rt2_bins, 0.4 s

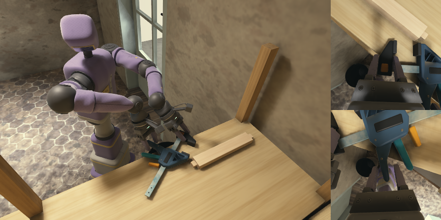R 382 -220 1169, 39 -14 -91, -34 -94 0, 37. L 495 -142 1174, 71 -15 -69, -19 -98 1, 33. Camera 555 -675 1809, -19 70 -69, 96 28 3

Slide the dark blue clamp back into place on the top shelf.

0 128 128 128 128 128 128 255 128 128 128 128 128 128 254
